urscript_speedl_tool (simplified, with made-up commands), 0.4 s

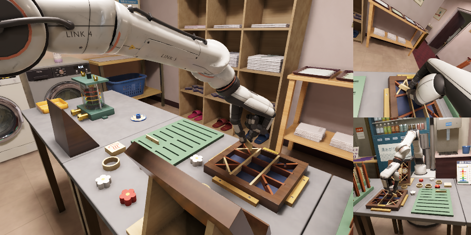R 218 331 583, 4 100 5, 99 -4 13, 0, tips 21 55 176, 23 78 178, 9 64 89, -14 60 80, -31 59 73. Base. Camera 416, -1 40 92, 100 2 0

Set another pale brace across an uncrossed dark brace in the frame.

speedl(in_tool([-0.137, 0.170, 0.007, -0.06, 0.01, 0.38]), a=5)
rq_move(255)
set_thumb([0.000, 0.000, 0.000])
set_index([0.000, 0.000, 0.000])
set_middle([0.000, 0.000, 0.000])
set_ring([0.000, 0.000, 0.000])
set_little([0.000, 0.000, 0.000])
set_base([0.000, 0.000, 0.000])
